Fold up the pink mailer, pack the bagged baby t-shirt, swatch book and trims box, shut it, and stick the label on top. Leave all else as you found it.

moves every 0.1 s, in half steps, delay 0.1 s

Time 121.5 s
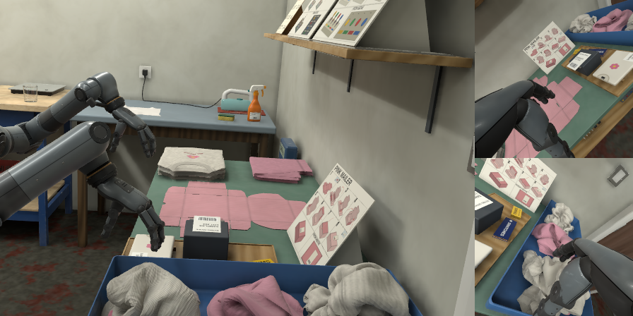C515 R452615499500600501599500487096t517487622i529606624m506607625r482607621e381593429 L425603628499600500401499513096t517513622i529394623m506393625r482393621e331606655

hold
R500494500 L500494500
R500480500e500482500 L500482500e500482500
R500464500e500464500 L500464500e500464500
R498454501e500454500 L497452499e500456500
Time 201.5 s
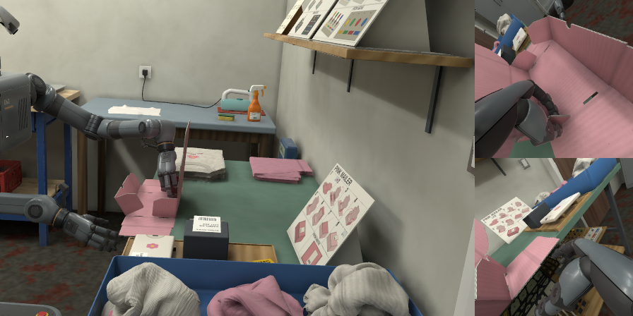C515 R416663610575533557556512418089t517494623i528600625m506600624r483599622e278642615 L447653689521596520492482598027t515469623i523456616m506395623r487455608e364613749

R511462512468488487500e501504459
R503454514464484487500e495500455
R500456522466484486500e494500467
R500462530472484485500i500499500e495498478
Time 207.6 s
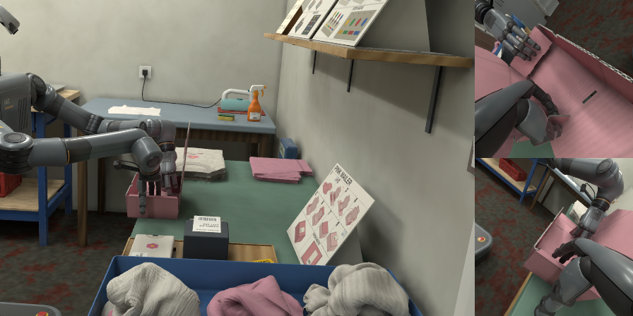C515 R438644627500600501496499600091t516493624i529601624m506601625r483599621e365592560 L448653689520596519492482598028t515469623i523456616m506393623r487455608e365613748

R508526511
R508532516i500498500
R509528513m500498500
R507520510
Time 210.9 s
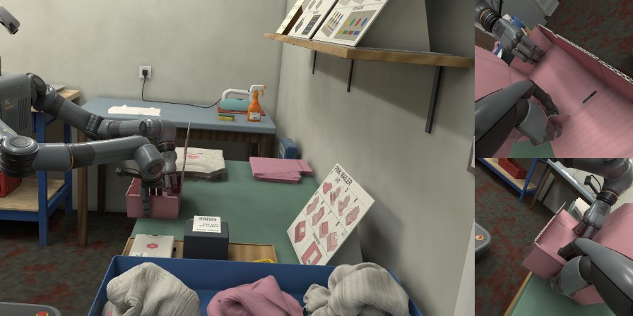C515 R439651630500600500497500600019t517539623i526574627m506575627r485574623e367595563 L448653689520596519492482598028t515469623i523456616m506393623r487455608e365613749

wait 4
R504502503
hold
hold
R503502501507500501500t500504498i499486497m500493497r501493498
R504504498517500502500t502514494i498480495m500489496r501492497
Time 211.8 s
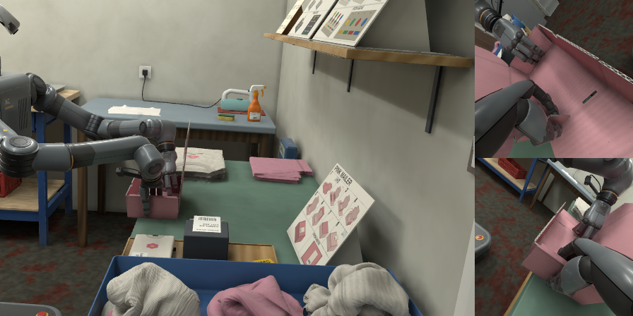C515 R439651630500600501497499600019t517539624i526574627m506574627r485574623e367595563 L448653689520596519492482598028t515469623i523456616m506393623r487455608e365613749

R504508495528500501500t504526489i498475493m500488496r501492497
R505510493535500502500t505531486r500495498
R503512494539500502500r500497499
R504516498541500501500t504526488
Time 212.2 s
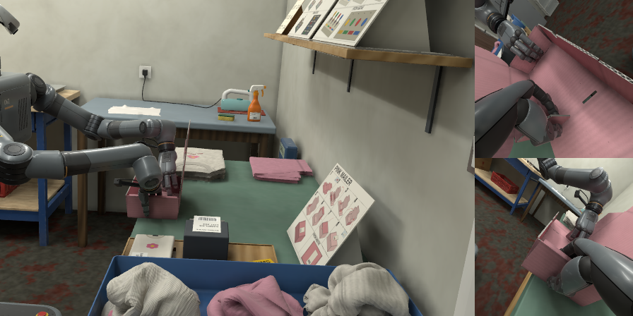C515 R439651629499597523496477597012t516541623i525568626m506570625r485570621e364600562 L448653689520596519492482598028t515469623i523456616m506393623r487455609e365613749

R503520501542500503500i498479493m500491497e489534508
R503526501540500504500
R502532499536500504500
R502538499531500504500i498479494r500496499
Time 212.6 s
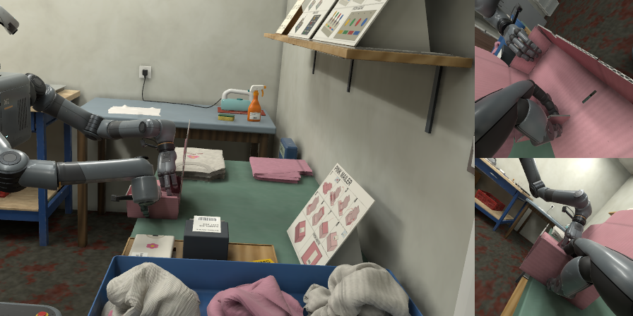C515 R439651629500589546497454589015t515536623i525567625m506568625r485570621e361605562 L447653689520596519492482598029t515469623i523456616m506392622r487455609e365614748

R502540499517498502500
R503542501501496502500
R503542501493496504500
R502544504490496503500
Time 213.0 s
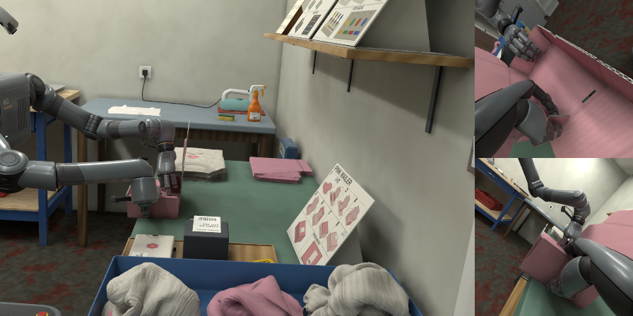C515 R439651630500590544498456590013t515536623i525565624m506566624r485568621e361606562 L447653689520596519492482598029t515469623i523456616m506391622r487455609e365614748

R503542505486496503500
R503540505481498503500m500495498r500497500
R503534505479498502500
R502528508476498501500
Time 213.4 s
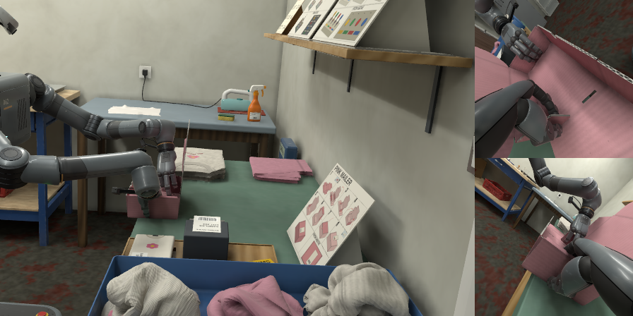C515 R439652629500596529498471596006t515541622i525562624m506564623r486566621e362603562 L447653689520596519492482598029t515469623i523456616m506392622r487455609e365614748

R503518510471498502500r500497499e513476502
R503508510469500501500e518470504
R503504510471500502500
R503502510479498502500
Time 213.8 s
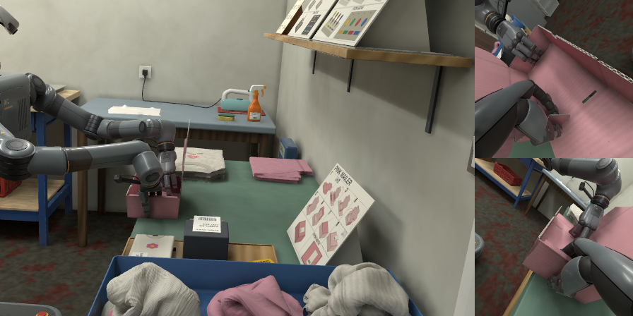C515 R439652629500600508497492600005t515541622i525562624m506564623r486565620e365597562 L447653689520596519492483598029t515469623i523456616m506392622r487455608e364614749

R504502507487498500500
hold
hold
R504504503507500501500t505526487i499486495m500498499
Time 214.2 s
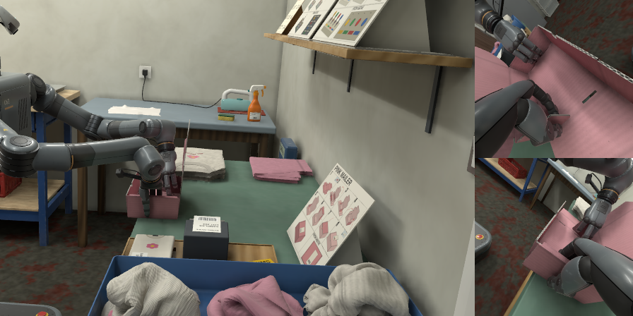C515 R439652630500600500497500600005t515540623i525561624m506563623r486564620e367595563 L447653689520596519492483598029t515469623i523456616m506392622r487456608e364614749

R504504503517500502500
R504502500526498502500
R504504500533498503500
R503506501538500503500
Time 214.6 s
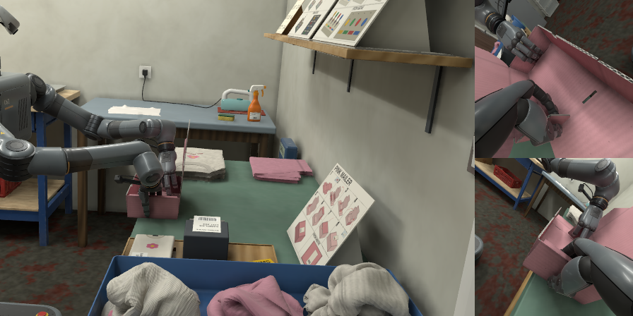C515 R439652629500599515497485599005t516541622i525562625m506564623r486565620e365597562 L447653689520596519492483598029t515469623i523456616m506392622r487456608e364614749

R503508501539500502500t504524489r500499500
R504514503539498502500
R503520501539498502500
R502526499542498503500 L503528505
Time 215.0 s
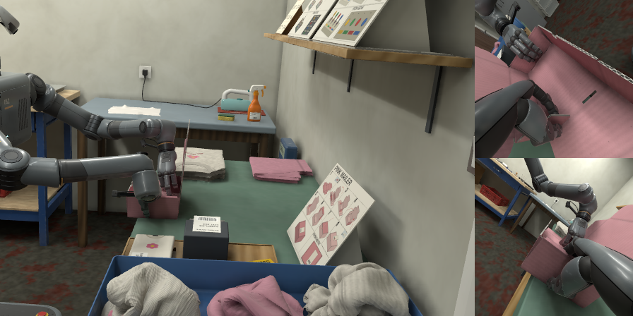C515 R439652630499592540497460592010t515537623i525563624m506564623r486566621e362604562 L447653689520596519492483598029t515469623i523456616m506392622r487455609e364614749

R503534496542498503500
R503538496m500496498r500496499
R503540496518496504500
R504542498506496503500e504508512
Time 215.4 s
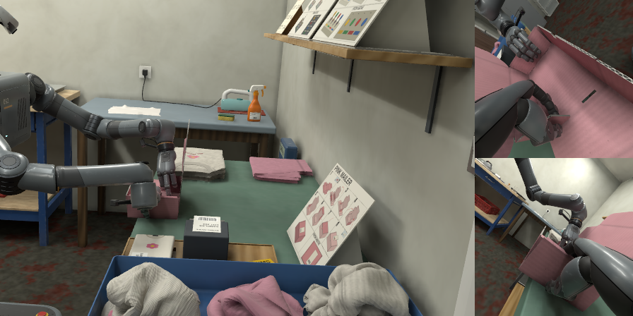C515 R439651630500586550498450586017t514532624i525566624m506565624r486567621e361608564 L447653689520596519492482598029t515469623i523456616m506391622r487455609e365613748

R502542499497496504500
R503542501493496504500
R504542503490496503500
R502542504488496502500
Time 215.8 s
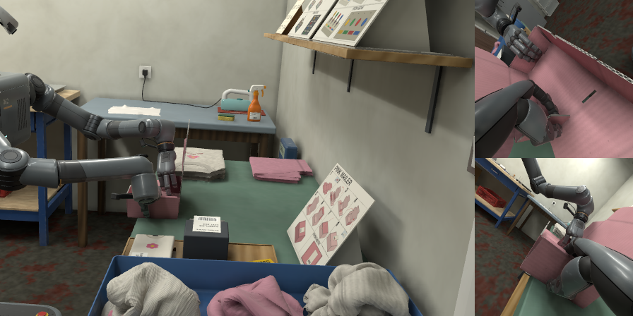C515 R439652630500592539498461592010t515536623i525562624m506564623r486565621e362604562 L447653689520596519492482598029t515469623i523456616m506392622r487455609e365614749

R502538504483498502500
R503532505479498502500
R502524508476498501500
R503512510471498502500 Lt504487497
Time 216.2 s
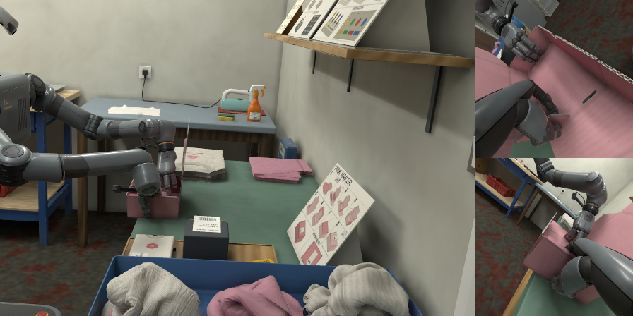C515 R439653629500597523497477597004t515542622i525561624m506563622r486565621e363601562 L447653689520596519492483598028t515469623i523456616m506393622r487456609e365614749

R504502512470500502500t505523490
R504498512473500501500 Lt505487497
R503496510480500501500e514476506 L503528505505498504500
R504496507489500501500 Lt504487496m500496500
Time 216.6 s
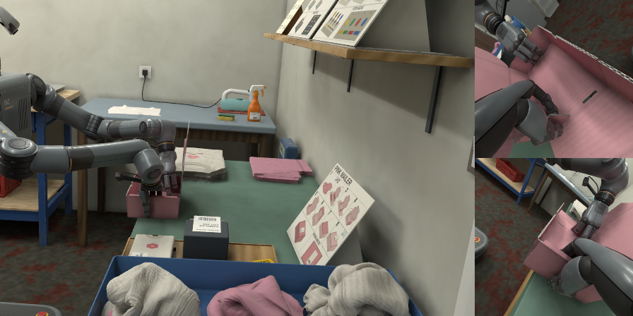C515 R439652630500600503497497600004t515541623i525561624m506563622r486564620e366596562 L447653689520596518492483598029t516470623i523456616m506393622r487456608e364614749

Lt503487496
hold
R503498505500498500500
hold
hold
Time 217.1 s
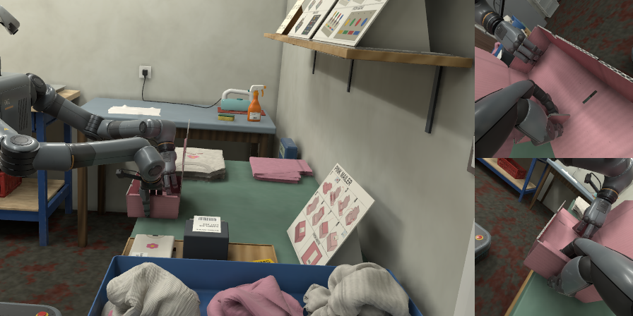C515 R439652630500600500497500600004t515541623i525561624m506563622r486564620e367594563 L447653689520596518492483598028t516470623i523456615m506393622r487457608e364614749

R505500504507500501500t505522490i499489496m500499500
R504500503516498501500t505521491
R503498501525498500500t504520491i499490496
R503498501534498500500i499490497m500499500
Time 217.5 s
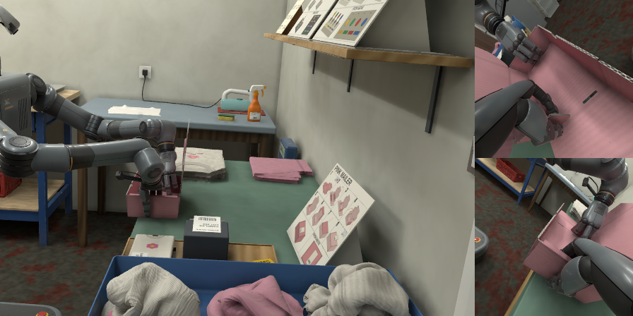C515 R439652630500600506497494600005t515541623i525561624m506563623r486564620e366596562 L447654689520596518492483598028t516470623i523456615m506393622r487457608e364614749

R503502501539500502500t504519492r500499500
R503506501539500502500i499490497m500499500
R504510503539498502500t504518493
R502514499539498502500i499492497
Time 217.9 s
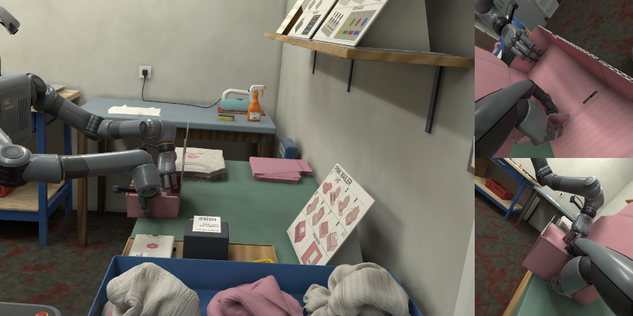C515 R439652630500596529497471596006t515540623i525561624m506563623r486564621e362602561 L447654689520596518492483598028t516470623i523456615m506394622r488457608e364614749

R503522496542498503500t504523491m500501500r500500501
R502530495540498504500 Lt502487496
R503532496t504526491i499486497m500498499r500495498 Lt501487496
R503536496514498504500
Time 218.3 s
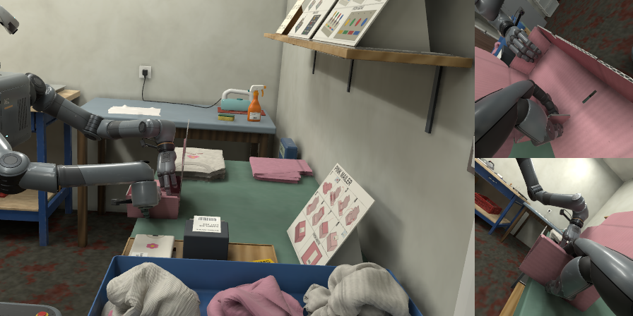C515 R439651631500586551497449586019t515531624i525567624m506567624r486567623e361608564 L447654689520596518492483598029t516470623i523456615m506393622r487456608e364614749

R502538499502498504500
R502538499495496503500e505500504 Lm500497500
R503540501490496503500
R503540501488498502500
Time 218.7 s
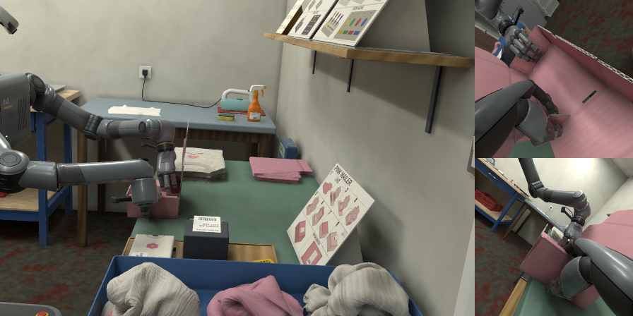C515 R439652630500589545497455589015t515533624i525564624m506564623r486565621e362605563 L447654689520596518492483598029t516470623i523456615m506393622r487456608e364614749

R502538504483498502500
R502534504481498503500r500498499
R503526505479498502500
R502520508476500501500t504519493
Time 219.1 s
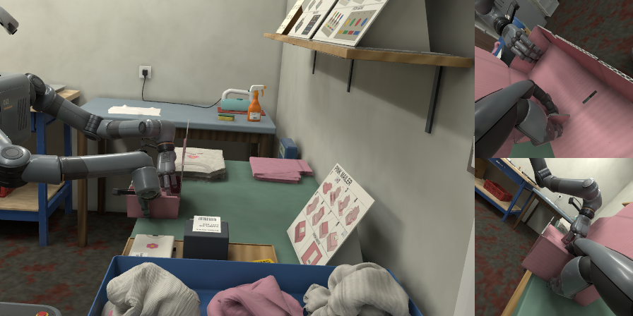C515 R439653630500595530496470595008t515539623i525562624m506564623r486565621e363602562 L447654689520596519492483598028t516470623i523456615m506393622r487457608e364614749

R501508511471500502500r500499500
R501498511469500501500
R503494510473500501500e516470505
R504492507480500501500 L504526507
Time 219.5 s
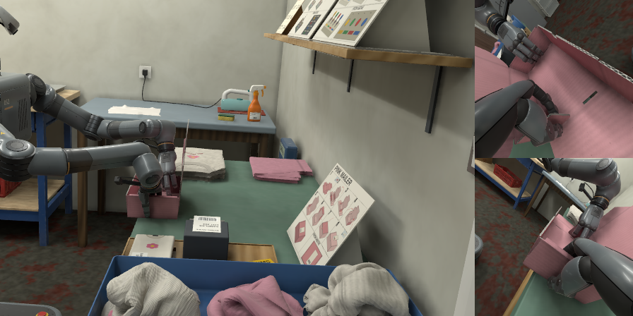C515 R439653630500600509497491600005t515540623i525561624m506564623r486564620e365597562 L447654689520596518492483598028t516470623i523456615m506394622r488457608e364614749

R505492504r500499500
R505496504496498500500
hold
R505500504500500500500r500499500
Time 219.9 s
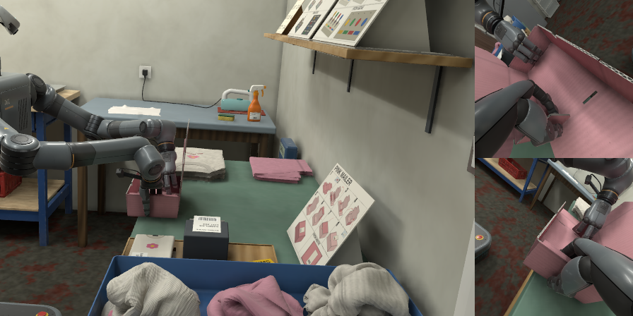C515 R439652630500600500496500600005t516540623i525561624m506563623r486563620e367594563 L447654689520596518492483598028t516470623i523456615m506393621r488457608e364614749

hold
Rt503521491i499489496m500498499r500498500
R504498503507500501500t504525489i499487495m500497499
R503500501516500501500t504526488i499486495r500497499
R504500498526500502500t505526488
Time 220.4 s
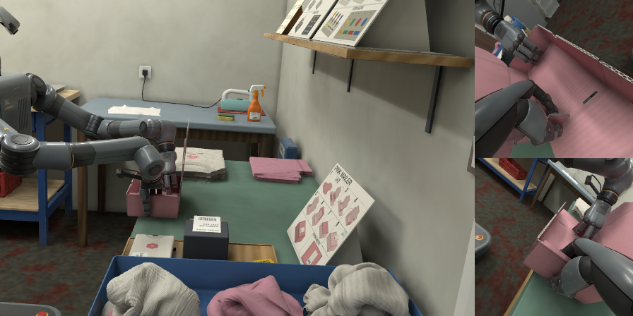C515 R439652630500600502496498600005t515540623i525560624m506563623r486563621e367594562 L447654689520596518492483598028t516470623i523456615m506394621r488457608e364614749

R504500495533500503500i499485494m500497499 Lt502487496
R504504495538500503500 Lm500498501
R503508496539500502500 Lr500504498
R504510498539500502500
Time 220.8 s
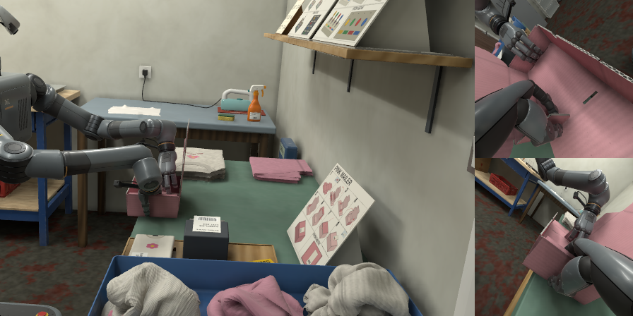C515 R439652630499597525497475597004t515541623i525561624m506563623r486564621e363600561 L447654689520596518492484598028t516470623i523456615m506394621r488457608e364614749

R503512496541500501500i499487495m500499499
R501520493544498502500i499488497r500499500
R500528491545498503500
R503532492t506534486i499484495m500497499r500496499
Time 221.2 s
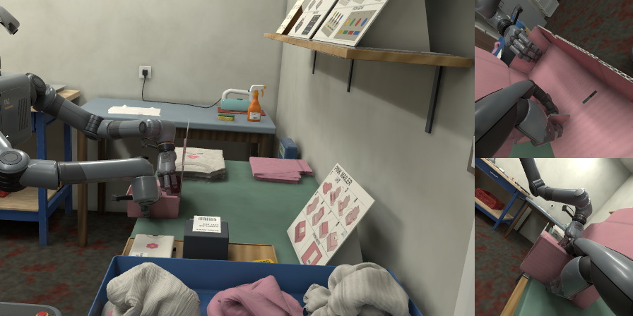C515 R439652631500589546497454589014t514533624i525563624m506563623r486564621e361606563 L447654689520596518492483598029t516470623i523457615m506393622r488457608e364614749

R503536492517496502500e504516516
R502538495505496504500
R502538495497496504500
R503538496495496503500
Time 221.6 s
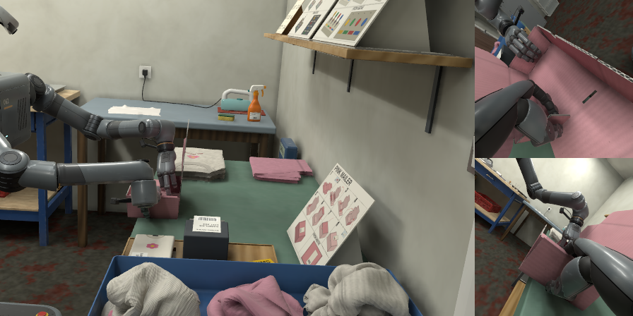C515 R439652631500588547498453588014t514533624i525563623m506563623r486565622e362605562 L447654689520596519492483598029t516470623i523457615m506393621r487456609e364614748

R502540499490496503500
R502538499486498503500
R503534501483498502500
R501528502480498501500
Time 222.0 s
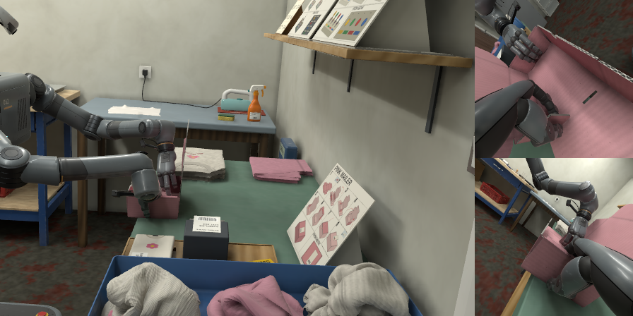C515 R439652630500594534498466594007t515538623i525561623m506563623r486564621e363602562 L447654689520596519492483598028t516470623i523457615m506394621r488457608e364614749

R502520504477498503500 Lt501487496
R501508506471500502500
R502500508469500501500e517466502
R504494507471500502500
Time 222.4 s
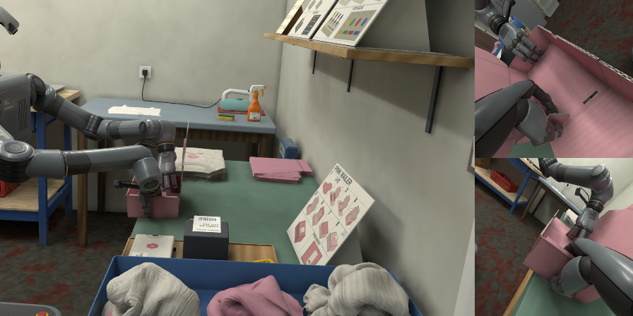C515 R439653630500599516497484599004t515541622i525560624m506563623r486563621e365598561 L447654689520596518492483598028t516470622i523457615m506394621r488458608e364614749

R505492504479500500500
R504494503488500499500
hold
hold
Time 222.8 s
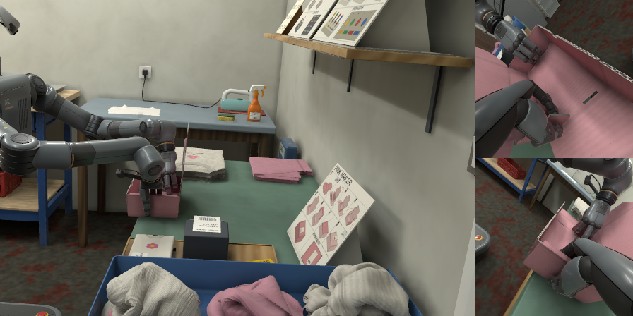C515 R439652630500600501497499600004t515541623i525560624m506562623r486563621e367593562 L447654689520596518492483598028t516470622i523457615m506394621r488458608e364614749

R503500501
Rt505524489r500497499
R503502501500498496500t505522490i499488496m500498499
R501504502502496490500t505521491m500499499
R500506500502494483500t504520492i499489497m500499500r500498499
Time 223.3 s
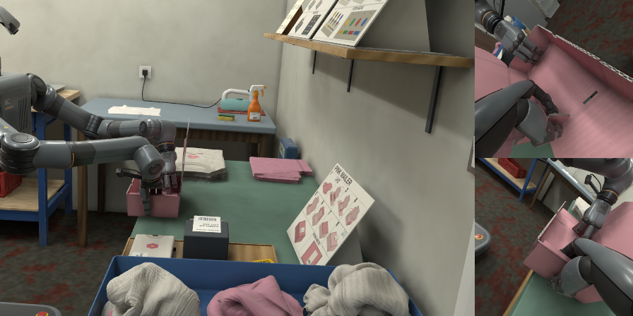C515 R439652630502600500497500600004t515540623i525560624m506562623r486563621e367593562 L447654689520596518492484598028t516470622i523457615m506394621r488458608e364614749

R500508500503494476500t504519492i499490497
R500508500503496471500t504519493r500499500
R500508500505496470500t503518493
R500508500505498475500
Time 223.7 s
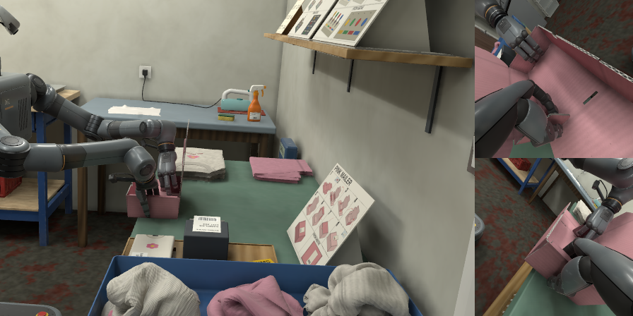C515 R439652630519598503493498600005t516540623i525561624m506563623r486562621e362594557 L447654689520596518492483598028t516470622i523457615m506394621r488458608e364614749

R501508502504498478500m500500499
R503508501503498480500t503517493
R503508501503498485500i499490497
R504508500502498490500
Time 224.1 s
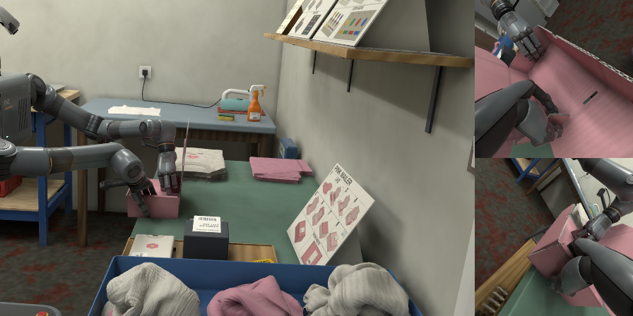C515 R439652630536593507491496600005t516540623i525561624m506563623r486562621e356595552 L447654689520596518492483598028t516470622i523457615m506394621r488458608e364614749

R505508502501500493500
hold
hold
hold
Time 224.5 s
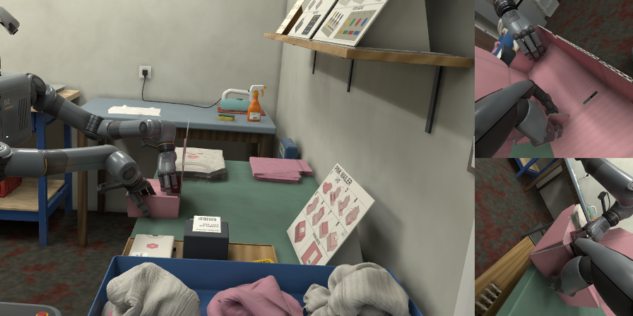C515 R439652630542591508491495599005t516540623i525560624m506563622r486562621e354596550 L447654689520596518492483598028t516470622i523457615m506394621r488458608e364614749

R505504502
hold
R505504502
hold
Rt501511496i500494498
R505506502t500502500i500499500r500499500
R505508502t500499500i500501500m500501500r500501500
R505508502t500499500i500502500m500502500r500502500
Rt500499499i500503500m500503500r500503500
Rt500498499i500503500m500503500r500503500
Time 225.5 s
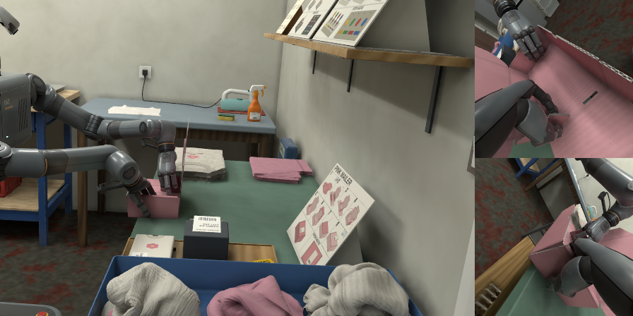C515 R439652630542590508491495599009t515537624i525561624m506564622r486563621e354596550 L447654689520596518492483598028t516470622i523457615m506394621r488458608e364614749

Rt501490500i501508501m500507501r499506500
Rt501488500i501509501m500506502r500503500
Rt501491500i501510501m500503501
Rt500497500i501509501m500499501
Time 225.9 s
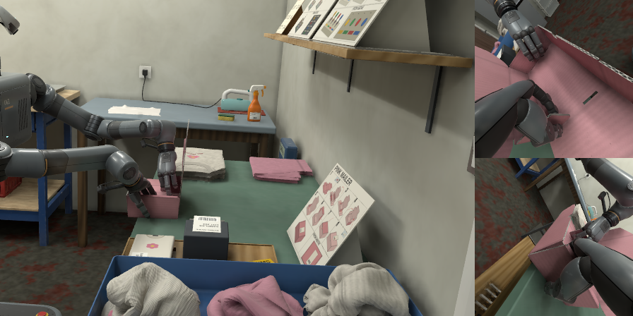C515 R439652630542590508491495599025t516528623i525567624m506571624r486568621e354596550 L447654689520596518492483598028t516470622i523457615m506394621r488458608e364614749

Rm500498501
Rm500497501
hold
hold
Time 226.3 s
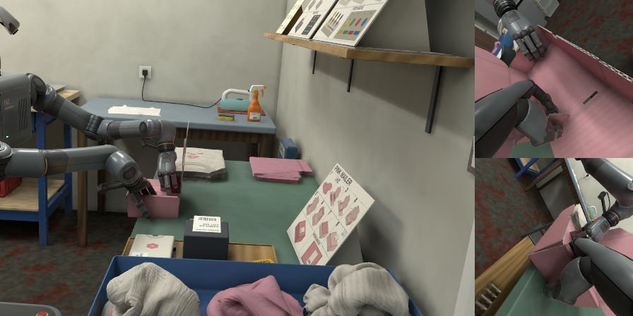C515 R439652630542590508491495599027t516526623i526571624m506568625r486568621e354596550 L447654689520596518492483598028t516470622i523457615m506394621r488458608e364614749

R503506501
hold
Ri500502501
R504506500
Ri500501501
Ri500501500
Ri500500501
Ri500499500
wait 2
R509502500498500496500
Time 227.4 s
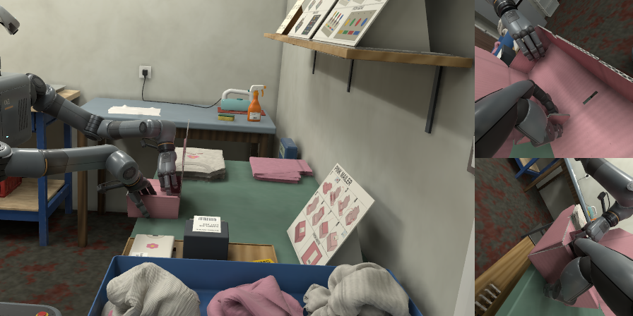C515 R439652630542590508491495599027t516526623i526571625m506568625r486568621e354596550 L447654689520596518492483598028t516470622i523457615m506394621r488458608e364614749

R512498501500498491500
R517492502502498483500i500498499
R522490502503500476500i500497499
R523492501504500473500i500497500
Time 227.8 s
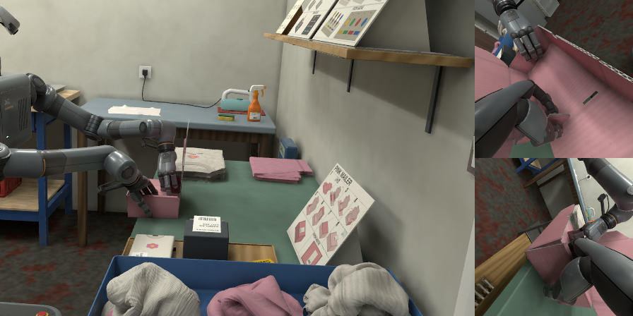C515 R441650631550586509490496599026t516526623i526570625m506568625r486568621e353596550 L447654689520596518492483598028t516470622i523457615m506394621r488458608e364614749

R522496502503498471500
R519498501501498477500
R514500501501498486500
R510502502503500492500
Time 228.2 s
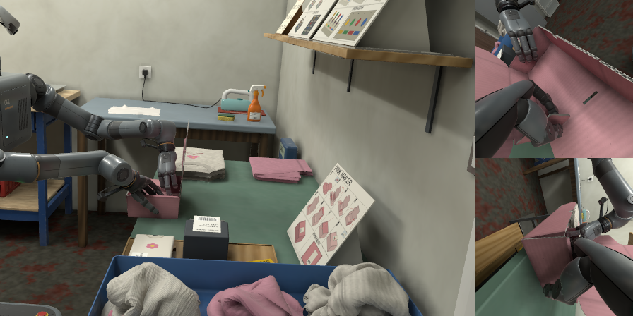C515 R445648631566575511488496599025t516526623i525567625m506568625r486568621e350598548 L447654689520596518492483598028t516470622i523457615m506394621r488458608e364614749

R505504502501500497500
hold
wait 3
R504506500
hold
